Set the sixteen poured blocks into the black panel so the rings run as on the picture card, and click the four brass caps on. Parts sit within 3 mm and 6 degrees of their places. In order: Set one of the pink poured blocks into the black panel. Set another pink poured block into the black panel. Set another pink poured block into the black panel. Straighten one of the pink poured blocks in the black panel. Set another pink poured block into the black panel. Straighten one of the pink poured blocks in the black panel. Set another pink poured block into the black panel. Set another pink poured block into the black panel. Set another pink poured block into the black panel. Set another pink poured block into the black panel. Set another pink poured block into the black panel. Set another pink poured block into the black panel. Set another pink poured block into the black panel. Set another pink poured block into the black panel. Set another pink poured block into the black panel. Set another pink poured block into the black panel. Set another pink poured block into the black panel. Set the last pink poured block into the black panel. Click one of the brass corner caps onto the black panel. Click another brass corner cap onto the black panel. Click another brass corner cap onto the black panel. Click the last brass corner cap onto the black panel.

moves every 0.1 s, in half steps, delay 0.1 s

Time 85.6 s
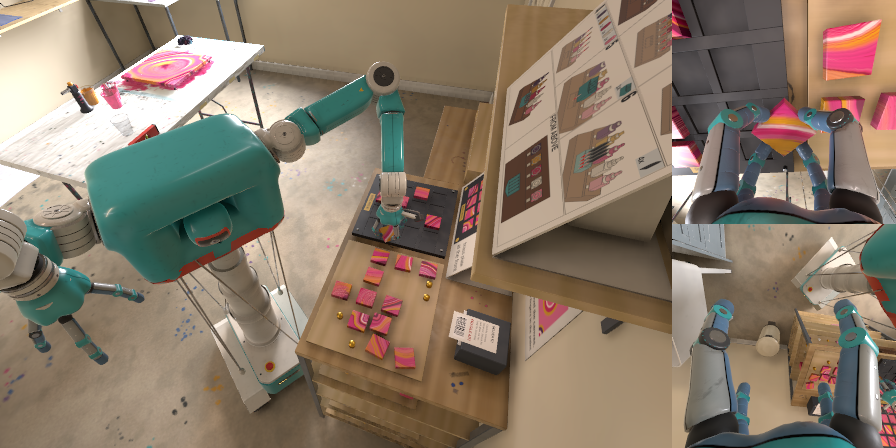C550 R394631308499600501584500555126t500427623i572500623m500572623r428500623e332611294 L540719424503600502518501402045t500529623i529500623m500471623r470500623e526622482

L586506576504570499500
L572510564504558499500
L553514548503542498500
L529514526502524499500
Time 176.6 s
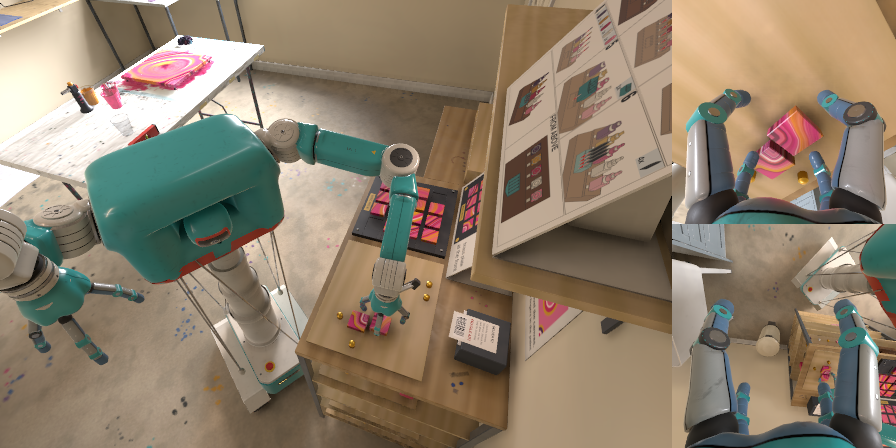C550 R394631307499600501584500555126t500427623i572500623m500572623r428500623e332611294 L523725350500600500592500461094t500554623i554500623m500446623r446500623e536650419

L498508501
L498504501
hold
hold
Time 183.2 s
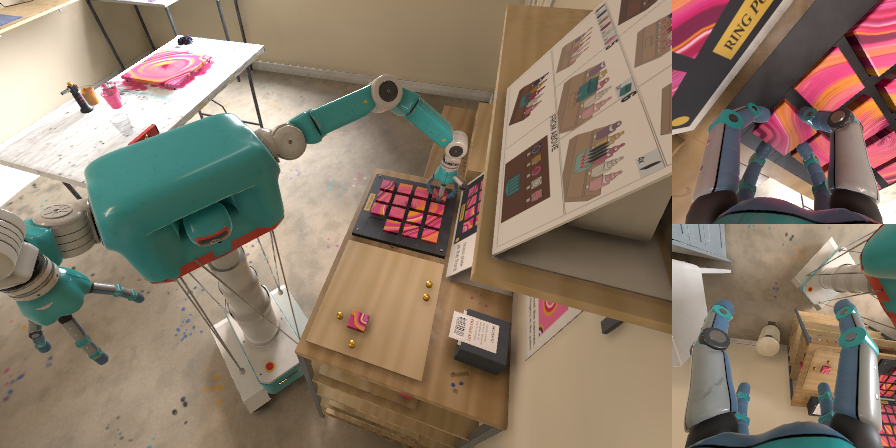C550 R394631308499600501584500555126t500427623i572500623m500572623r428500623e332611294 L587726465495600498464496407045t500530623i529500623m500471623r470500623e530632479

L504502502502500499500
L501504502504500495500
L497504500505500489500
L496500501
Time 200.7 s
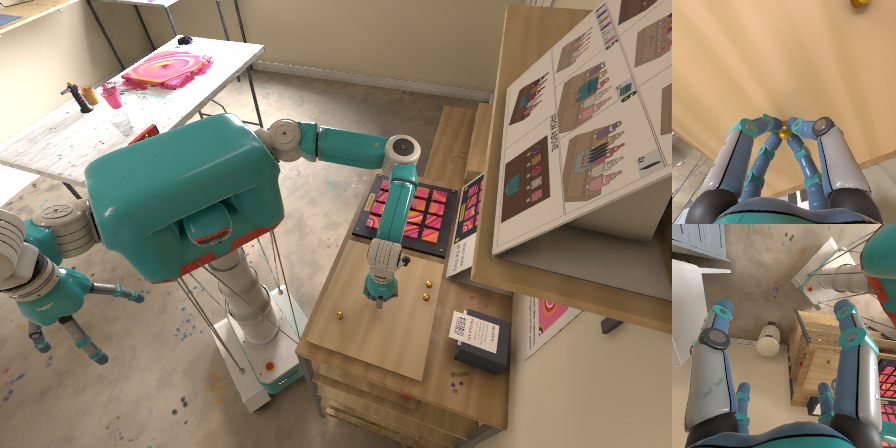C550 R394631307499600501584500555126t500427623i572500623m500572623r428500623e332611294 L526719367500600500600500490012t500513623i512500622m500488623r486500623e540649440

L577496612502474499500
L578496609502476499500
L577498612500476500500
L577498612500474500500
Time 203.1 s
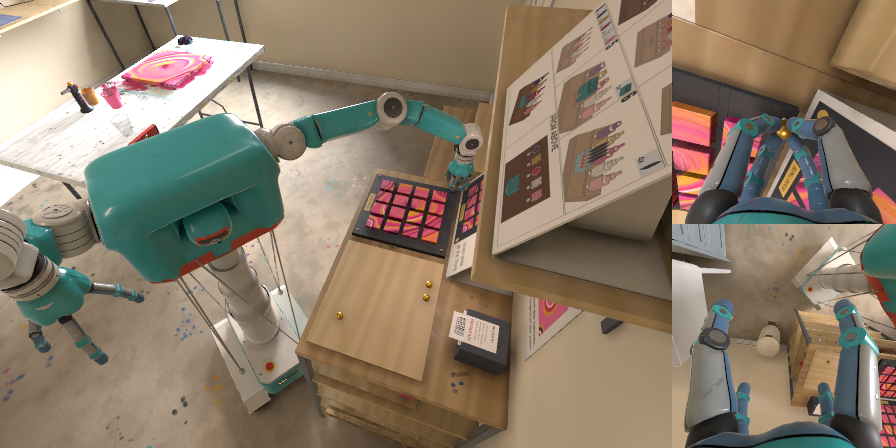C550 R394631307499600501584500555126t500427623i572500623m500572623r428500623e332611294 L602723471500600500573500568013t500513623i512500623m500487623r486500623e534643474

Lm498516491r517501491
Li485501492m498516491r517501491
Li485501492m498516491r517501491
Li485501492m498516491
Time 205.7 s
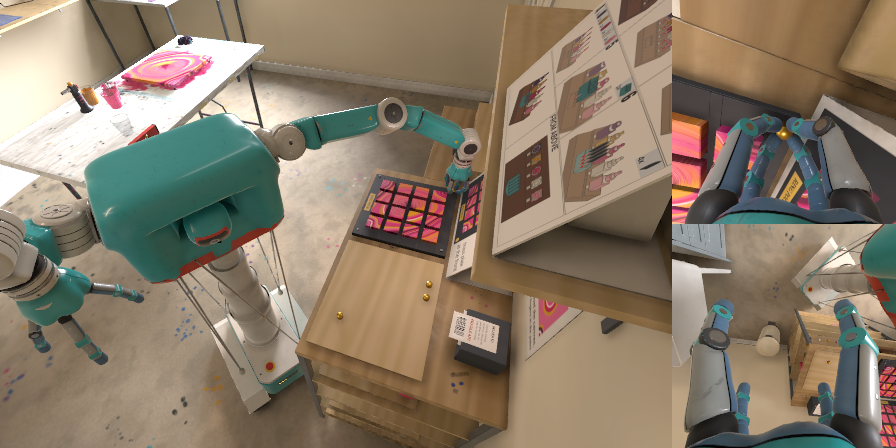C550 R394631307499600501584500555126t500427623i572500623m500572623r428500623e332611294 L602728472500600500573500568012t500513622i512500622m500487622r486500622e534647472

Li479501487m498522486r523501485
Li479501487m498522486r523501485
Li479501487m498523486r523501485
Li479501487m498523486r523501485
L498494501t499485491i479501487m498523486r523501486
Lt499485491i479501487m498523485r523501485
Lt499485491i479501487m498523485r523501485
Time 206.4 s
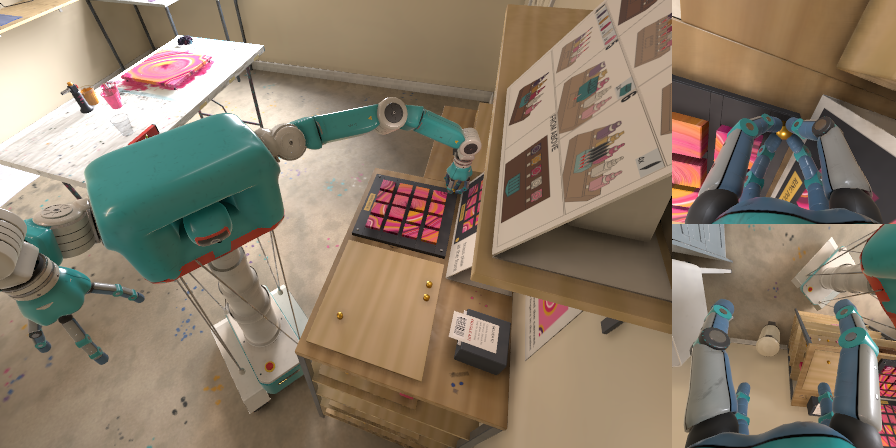C550 R394631308499600501584500555126t500427623i572500623m500572623r428500623e332611294 L602727472500600500573500568012t500512622i512500622m500487623r486500622e534646473

Lt500488494i484501491m498518490r518501490
Lt500496498i494500497m499506497r507500497
Lt500501500i501500500m500499500r499500500
Lt500502500i502500500m500498500r498500500
Lt500503500i503500500m500497500r497500500
Lt500504499i504500499m500497499r497500499
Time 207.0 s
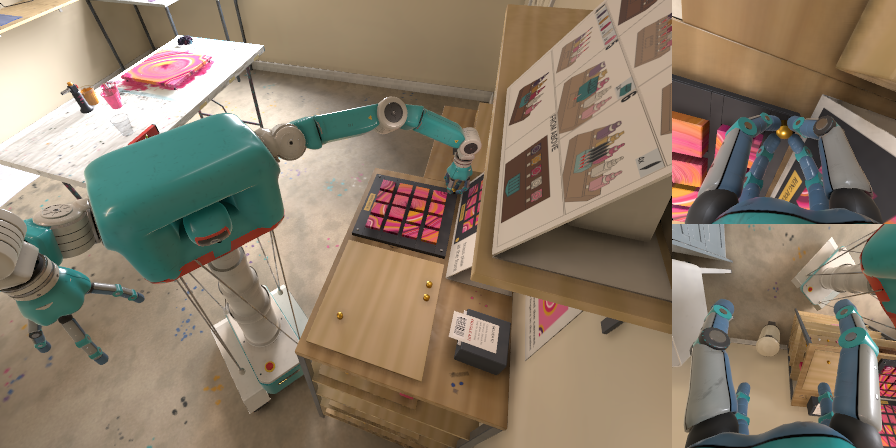C550 R394631308499600501584500555126t500427623i572500623m500572623r428500623e332611294 L602727472500600500573499568017t500515623i514500623m500484623r484500623e534646473

Lt500504500i505500500m500496500r496500500
Lt500503500r497500500
L500496500i503500501
L500490500
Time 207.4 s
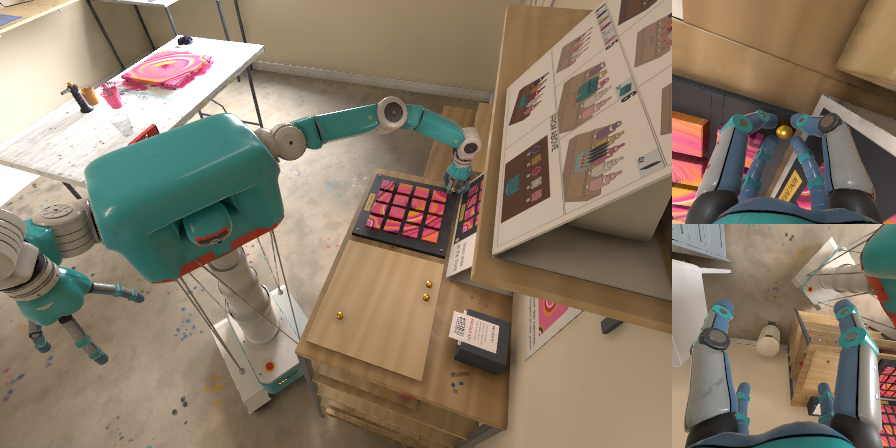C550 R394631308499600501584500555126t500427623i572500623m500572623r428500623e332611294 L602727472500600500573499568025t500519623i519500623m500481623r480500623e534646473

L499482498t500501500m500499500
L496472495
L492466486498502501500
L482474461498506501500
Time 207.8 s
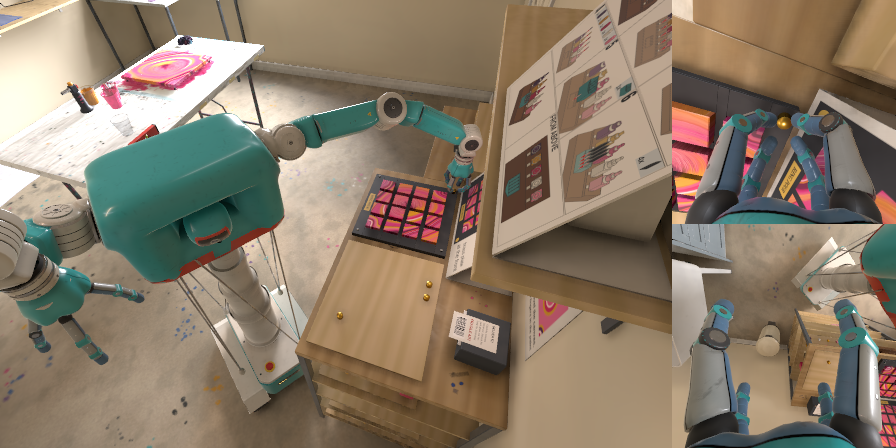C550 R394631308499600501584500555126t500427623i572500623m500572623r428500623e332611294 L602722471500600500574500568027t500520623i520500623m500480623r480500623e534643474

L471484434500508500500
L461492410500510500500
L456496393500512500500
L453498386500514500500
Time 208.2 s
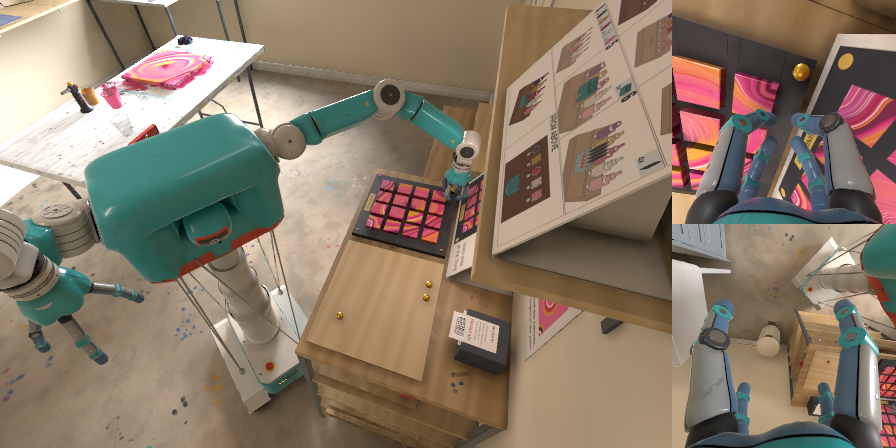C550 R394631308499600501584500555126t500427623i572500623m500572623r428500623e332611294 L594720455500600500578500563027t500520623i520500623m500480623r480500623e532635476

L452500384500514500500
L450500385498514501500
L450498385498516501500
L452498387500514500500
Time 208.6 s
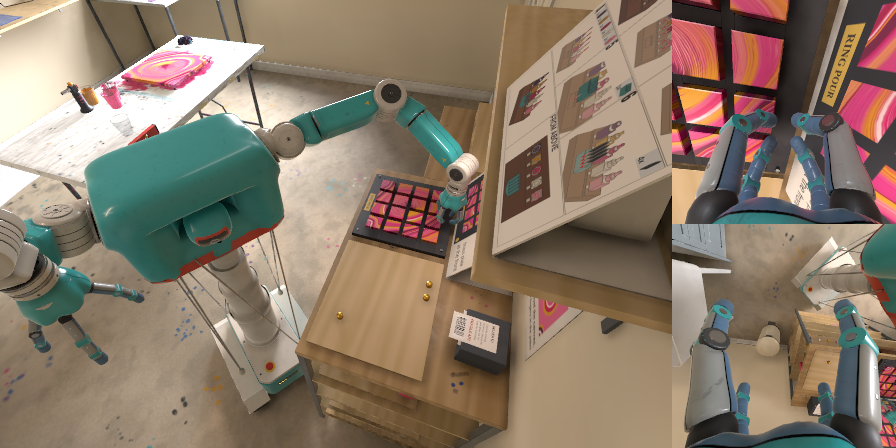C550 R394631307499600501584500555126t500427623i572500623m500572623r428500623e332611294 L582719426500600500585500552027t500520623i520500623m500480623r480500623e534635471

L451500382500514500500
L453500386498514501500
L452500384498514501500
Re500502500 L450500385500514500500e517522428
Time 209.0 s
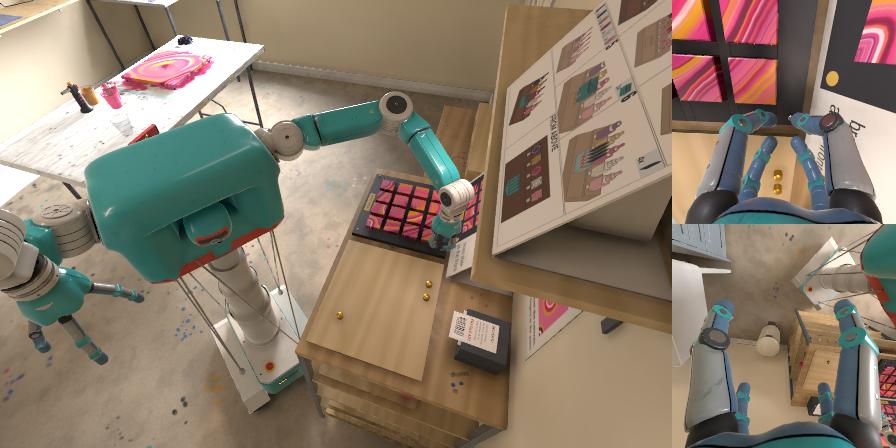C550 R394631308499600501584500555126t500427623i572500623m500572623r428500623e332611294 L571720400500600500591500542027t500520623i520500623m500480623r480500623e538640460

L452502391500514500500
L459504404500512500500
L469506424500510500500
L479506451
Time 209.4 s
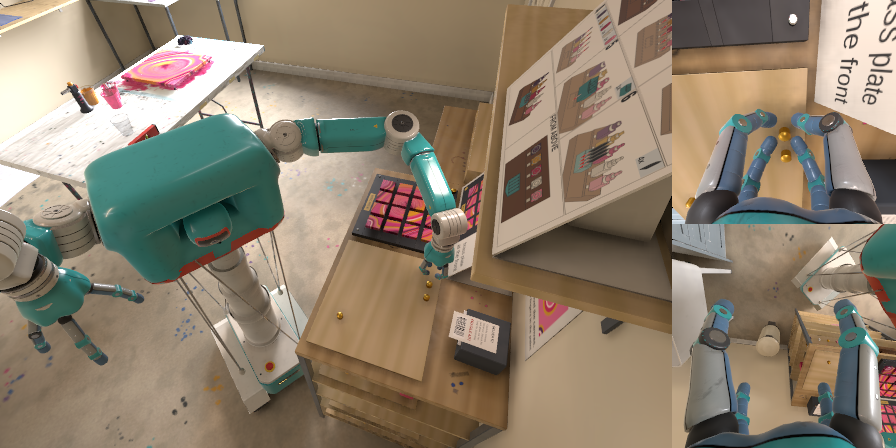C550 R394631307499600501584500555126t500427623i572500623m500572623r428500623e332611294 L562721379500600500594500534027t500520623i520500623m500480623r480500623e540645445

L489506478500504500500
L495506494
hold
L500500503
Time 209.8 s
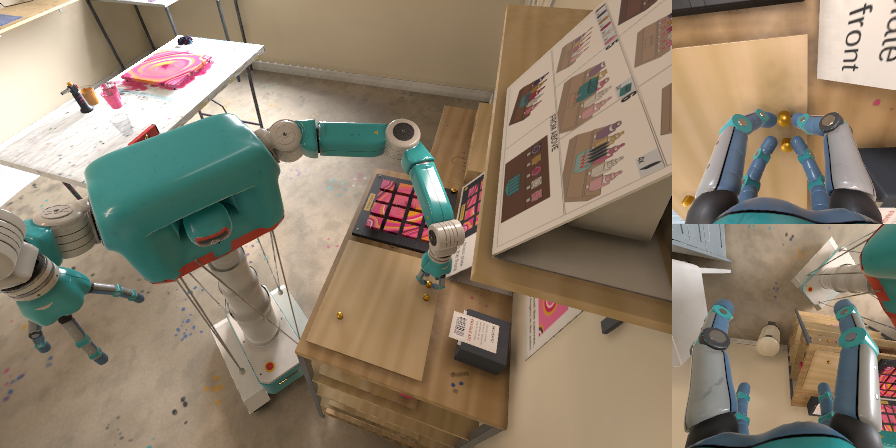C550 R394631307499600501584500555126t500427623i572500623m500572623r428500623e332611294 L561722375500600500595500532027t500520623i520500623m500480623r480500623e540647442

hold
hold
hold
hold
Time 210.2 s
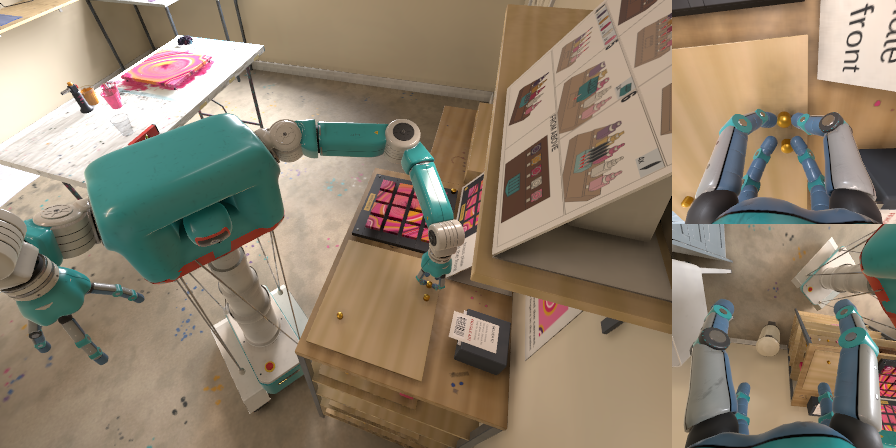C550 R394631307499600501584500555126t500427623i572500623m500572623r428500623e332611294 L561723376500600500595500532027t500520623i520500623m500480623r480500623e540647442

L500502500
L501508502
L500516503
L498520501
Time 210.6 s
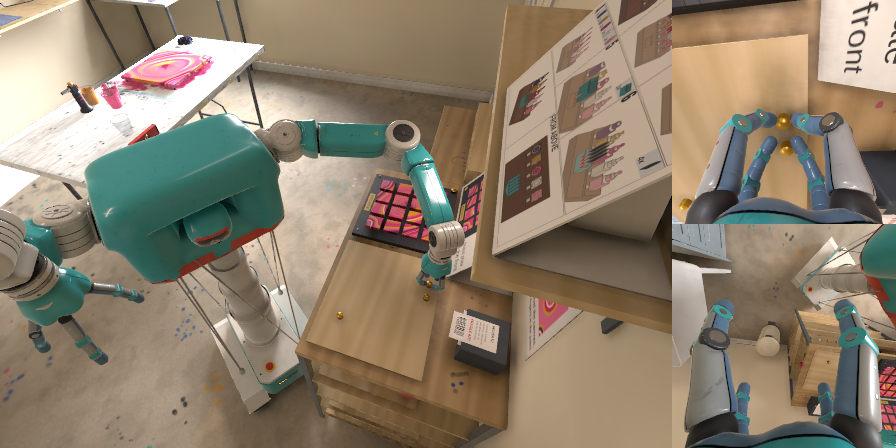C550 R394631307499600501584500555126t500427623i572500623m500572623r428500623e332611294 L561725376500600500595500532027t500520623i520500623m500480623r480500623e540648441

L498516501
L498510501
L498504501
hold
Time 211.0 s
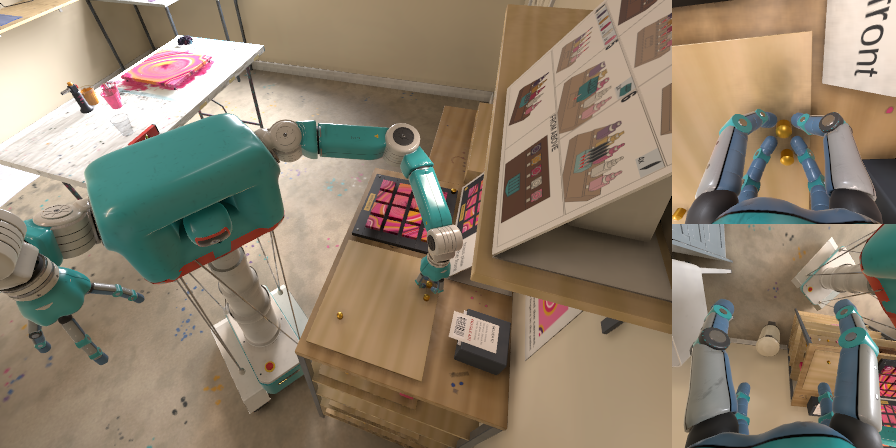C550 R394631307499600501584500555126t500427623i572500623m500572623r428500623e332611294 L561728375500600500595500532027t500520623i520500623m500480623r480500623e540649441

hold
Lt500497500i495500500m500504500r503500500
Lt500496500m500505500r504500500
Lt500496500i494500500m500505500r504500500
Lt500496501i494500500m500505500r504500501
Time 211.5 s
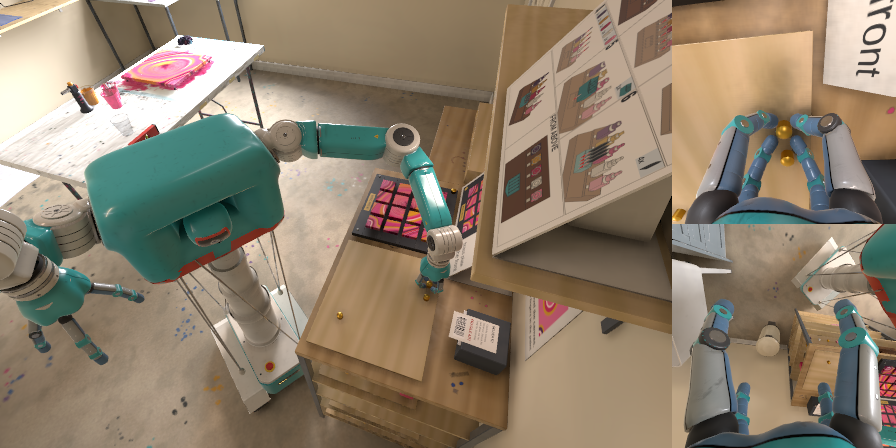C550 R394631307499600501584500555126t500427623i572500623m500572623r428500623e332611294 L561728376500600500595500532021t500517623i516500623m500483623r482500623e540649441

Lt500496501i494500500m500505500r504500501
Lt500495500m500506500r505500500
Lt500497498i494500497m500505497r505500497
Lt500491495i485500491m500514492r515500492
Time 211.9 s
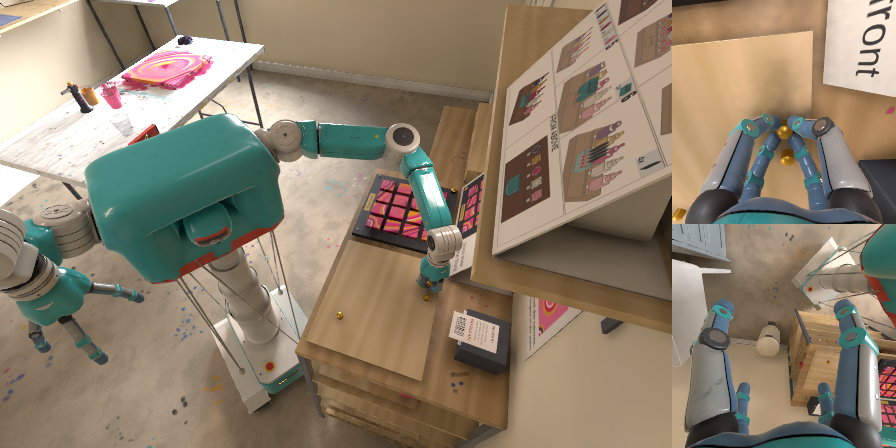C550 R394631307499600501584500555126t500427623i572500623m500572623r428500623e332611294 L561728376500600500595500532015t500514624i513500625m500486624r485500624e540649441

Lt500485491i477500485m500522486r522500486
Lt500488493i482500489m500517490r518500490
hold
L500488500t500489494
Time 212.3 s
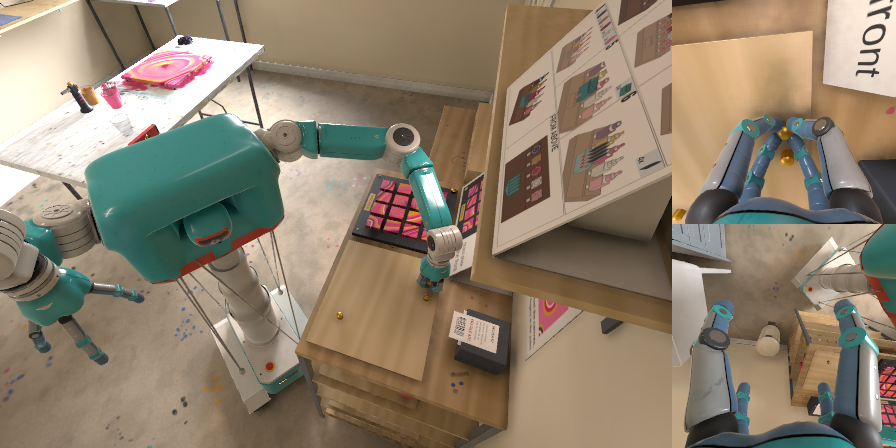C550 R394631307499600501584500555126t500427623i572500623m500572623r428500623e332611294 L561728376500600500595500532012t500513623i511500623m500487623r486500623e540649441

L501476502r518500490
L503466508500498500500
L506462515500494500500
L518468539500484500500
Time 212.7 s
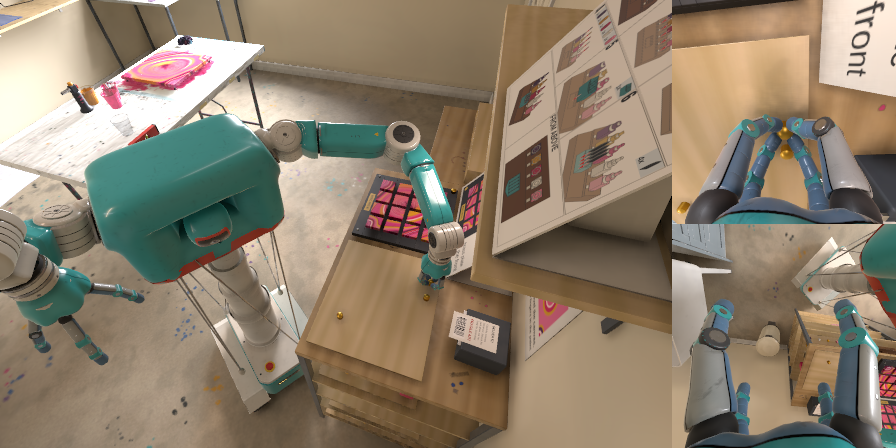C550 R394631307499600501584500555126t500427623i572500623m500572623r428500623e332611294 L561724376500600500595500533012t500513623i511500623m500487623r486500623e540647442

L529478563500474500500
L541490586500466500500
L548498599500462500500
L545502591500464500500
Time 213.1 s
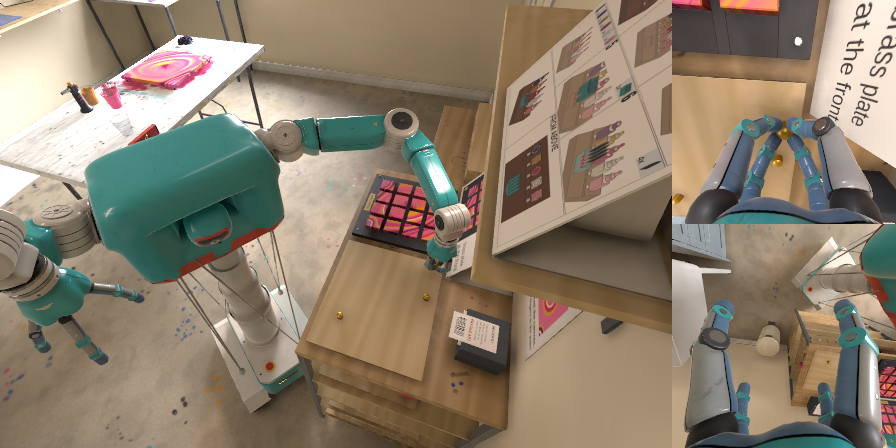C550 R394631307499600501584500555126t500427623i572500623m500572623r428500623e332611294 L569720391500600500585500553012t500513623i511500623m500487623r486500623e539642455

L534504574500472500500
L523506548499482498500
L509506523500490500500
L504504509
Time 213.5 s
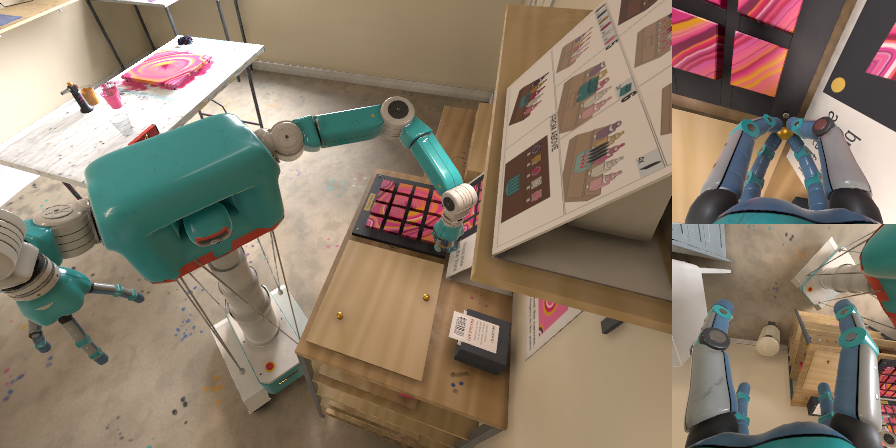C550 R394631308499600501584500555126t500427623i572500623m500572623r428500623e332611294 L576721404500600500574500567012t500513623i511500623m500487623r486500623e538641461

hold
hold
L498498501
hold
hold
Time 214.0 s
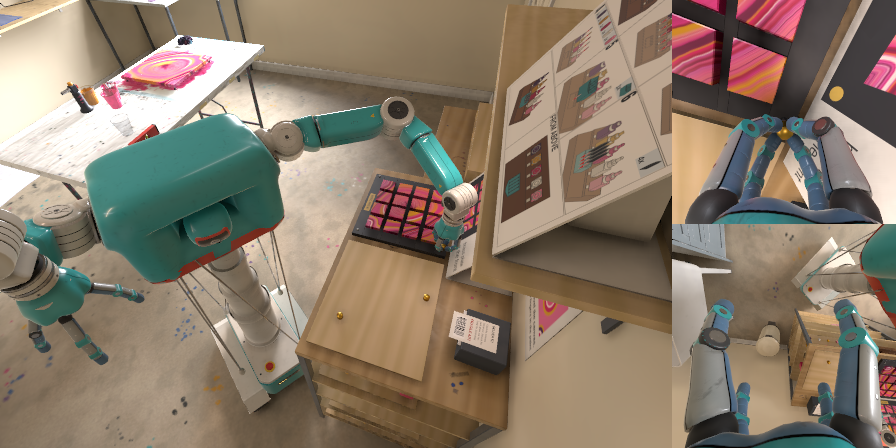C550 R394631307499600501584500555126t500427623i572500623m500572623r428500623e332611294 L576722406500600500573500568012t500513623i511500623m500487623r486500623e538641461

hold
L498500501
L497502502
L497504502
L497504502
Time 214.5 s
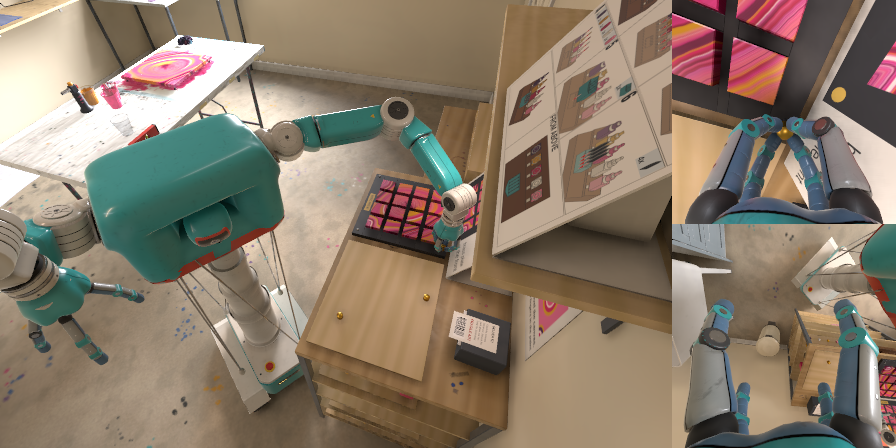C550 R394631307499600501584500555126t500427623i572500623m500572623r428500623e332611294 L576723406500600500573500568012t500513623i511500623m500487623r486500623e538641461

L498506501
L498508501
L498510501
L498510501499500498500
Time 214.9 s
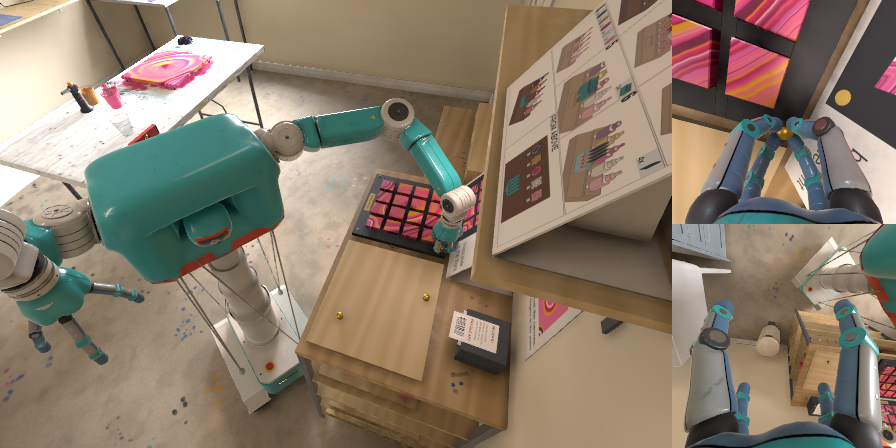C550 R394631307499600501584500555126t500427623i572500623m500572623r428500623e332611294 L576725406500600500573500568012t500513623i511500623m500487623r486500623e538642461

L498510501
L498508501
L498510501m499518490r520500489
L500514503t500487493i480500488m499520488r522500487
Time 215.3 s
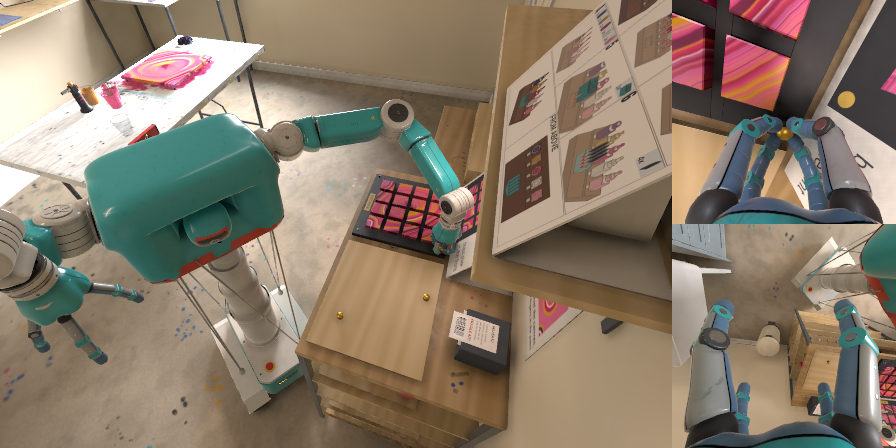C550 R394631308499600501584500555126t500427623i572500623m500572623r428500623e332611294 L576727406501600500573500568012t500513623i511500623m500487623r486500623e538643460

Lt500485491i478500486m499522486r524500485
Li477500485m499523485r525500484
Lm499523485
Lm499523485
Lm499523486
Lm499523486
Lm499523486
L498504501i478500486m499523486
L498498501m499523485
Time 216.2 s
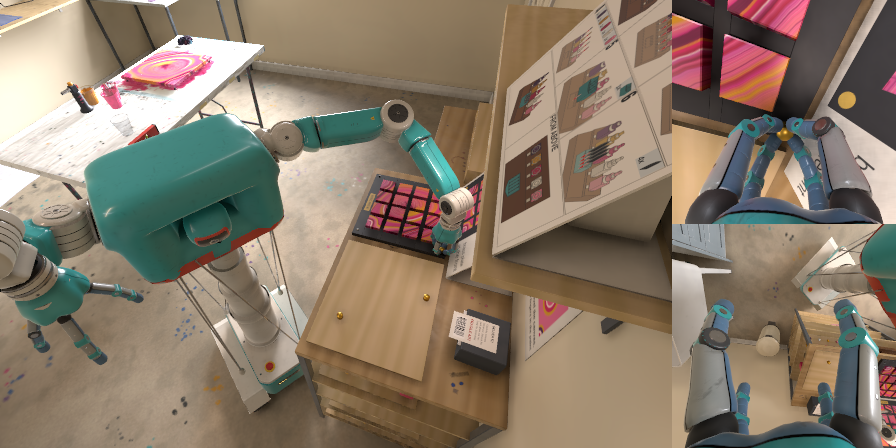C550 R394631308499600501584500555126t500427623i572500623m500572623r428500623e332611294 L576727406501600500573500568012t500513622i511500623m500488623r486500623e538643460

L498496501m499523485
L498494501m499523485
L498492501t500489494i484500491m498516491r518500490
Li483500491m498517490r519500489
Lt500487492i481500488m498520488r522500486
Lt500485491i478500486m498522486r524500484
Lt500484491i477500485m498523485r525500484
Lm498523485
Lt500488494i482500490m499518490r520500489
Lt500496498i494500497m499506497r507500497
Lt500501500i501500500m500499500r499500500
Lt500502500i502500500m500498500r498500500
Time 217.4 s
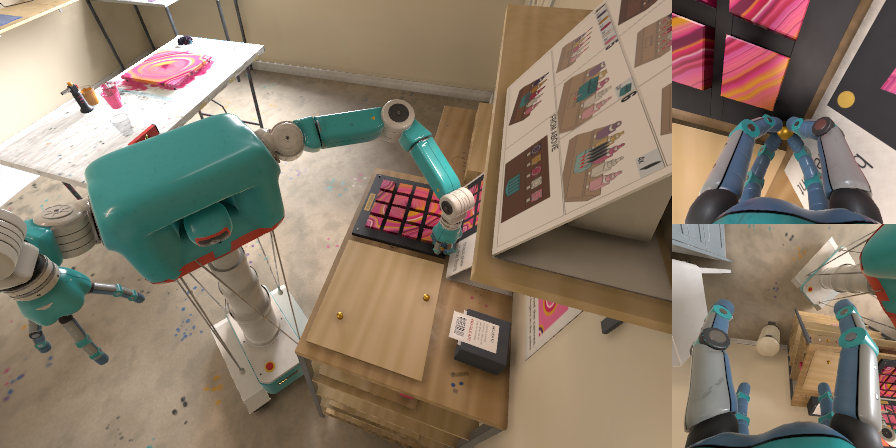C550 R394631307499600501584500555126t500427623i572500623m500572623r428500623e332611294 L576727406500600500573500568013t500513623i512500623m500487623r485500623e538643461

Lt500503499i503500499m500497499r497500499
Lt500504499i504500499m500496499r497500499
Lt500504500i507500500m500495500r496500500
Lr498500500
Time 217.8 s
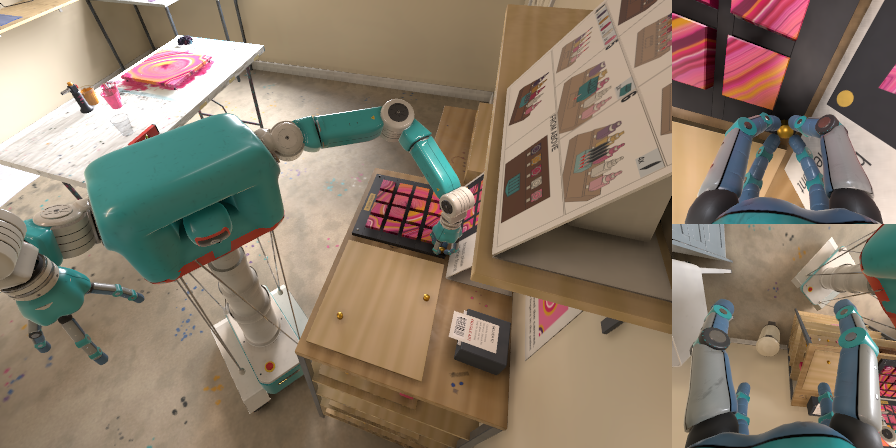C550 R394631307499600501584500555126t500427623i572500623m500572623r428500623e332611294 L576726406500600500573500568021t500518622i515500623m500483622r482500623e538643461

Lr499500500
L500492500
L500482500t500501500
L496472495500502500500
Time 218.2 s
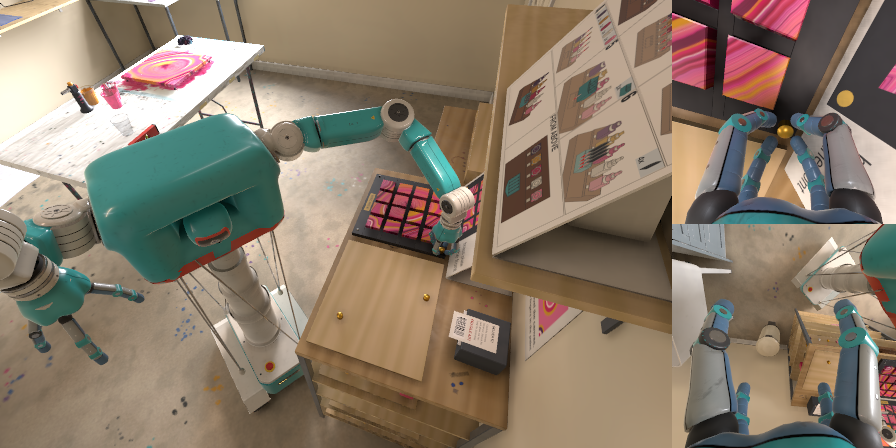C550 R394631307499600501584500555126t500427623i572500623m500572623r428500623e332611294 L576726406500600500573500568026t500519623i520500623m500480623r480500623e538642461

L492470486500508500500
L484476465500518500500
L472484441500530500500
L460492418501540502500
